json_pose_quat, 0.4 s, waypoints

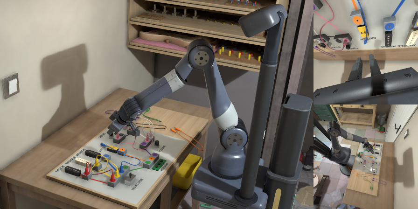R 563 114 138, 60 -26 -76, 4 95 -30, 20. Base. Camera -272 1505 1035, 37 -82 -43, -90 -43 5
{"arm": {"position": [0.563, 0.114, 0.138], "rotation": [0.317, -0.029, 0.936, -0.148], "gripper": 0.020}, "base": [0.000, 0.000, 0.000]}

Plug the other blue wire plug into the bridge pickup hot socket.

{"arm": {"position": [0.585, 0.093, 0.119], "rotation": [0.345, 0.160, 0.921, -0.079]}, "base": [0.000, 0.000, 0.001]}
